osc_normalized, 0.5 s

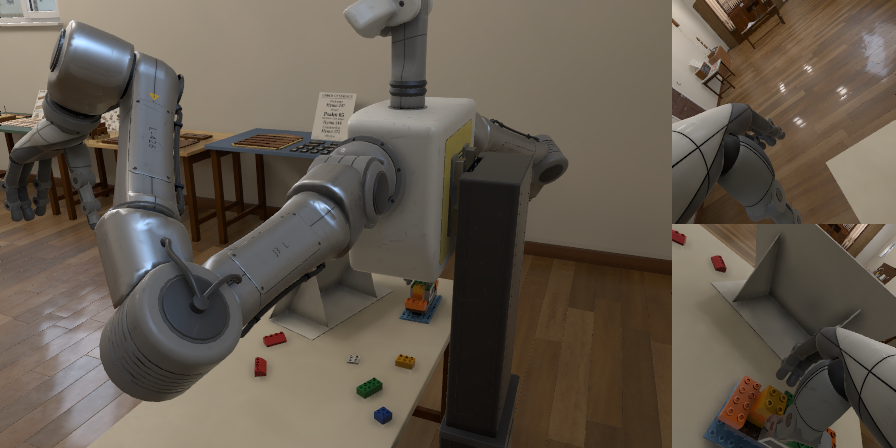R 183 -613 121, 1 0 -100, 100 0 1, 44, tips 14 20 134, 25 81 135, 7 81 135, -11 44 71. L 402 449 667, 0 0 -100, -100 0 0, 104, tips 9 10 133, 25 -112 135, 6 -113 135, -11 -113 131. Base. Camera -241 974 917, 38 -86 -34, -92 -40 -2

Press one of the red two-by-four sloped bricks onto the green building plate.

[-0.004, 0.007, 0.128, 0.000, 0.000, 0.000, 0.14, 0.000, 0.000, 0.000, 0.000, 0.000, 0.000, 0.000, 0.000, 0.000, 0.000, 0.000, 0.000, 0.000, 0.000, 0.000, 0.000, 0.000, 0.000, -1.00, 0.000, 0.000, 0.000, 0.000, 0.000, 0.000, 0.000, 0.000, 0.000, 0.000, 0.000, 0.000, 0.000, 0.000, 0.000]
